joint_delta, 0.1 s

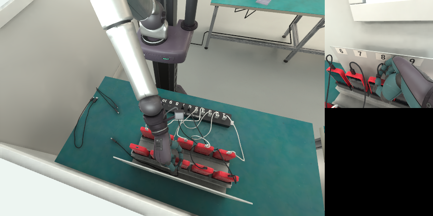R joints 4 46 28 103 -17 -17 40, 602 272 189, 8 64 -76, 100 -3 7, 0, tips 19 37 106, 19 54 109, 7 45 62, -10 43 56, -22 42 51. Torso joints 743. Base. Camera 678 256 754, -42 -18 -89, -28 96 -6

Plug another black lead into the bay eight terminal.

R479498478505520486493500t501519488i504481486m500500500r500500500l500500500 B500500500
